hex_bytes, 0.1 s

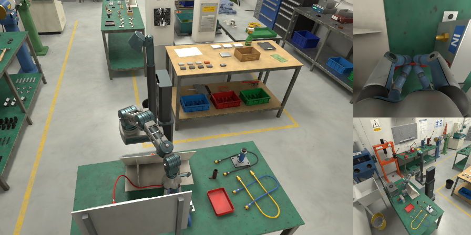R 12 1213 739, 0 100 -4, -54 -3 -84, 14, tips 0 -16 156, 17 0 157, 0 17 157, -15 0 156. Base. Camera 1271, 2 66 75, 100 -4 0

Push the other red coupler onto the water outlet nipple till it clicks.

803800808800800800FFF800800800800800800800800800800800800800800800
